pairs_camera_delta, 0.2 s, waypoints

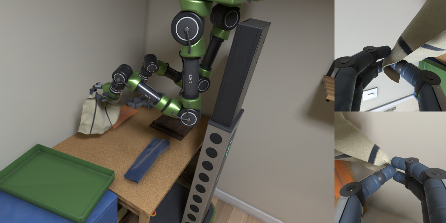R -251 -179 1291, -82 1 57, -23 -92 -32, 0, tips 0 -1 144, 12 10 146, -12 10 146. L -365 -91 1121, -84 3 54, 24 91 33, 0, tips 0 2 145, 12 -7 144, -12 -7 148. Base. Camera 939, 13 -84 -52

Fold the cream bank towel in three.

R: position x=+2 y=-14 z=-4 rotation rx=+0.9 ry=-1.2 rz=+0.5 grip=+1 thumb thumb_x=+0 thumb_y=+20 thumb_z=-12 index index_x=+0 index_y=-16 index_z=-8 middle middle_x=+0 middle_y=-19 middle_z=-9 | L: position x=+3 y=-10 z=-6 rotation rx=+1.0 ry=+0.0 rz=+2.2 thumb thumb_x=+0 thumb_y=-21 thumb_z=-13 index index_x=+0 index_y=+12 index_z=-5 middle middle_x=+0 middle_y=+21 middle_z=-11 | base forward=-1 left=+0 turn_left=+0.0
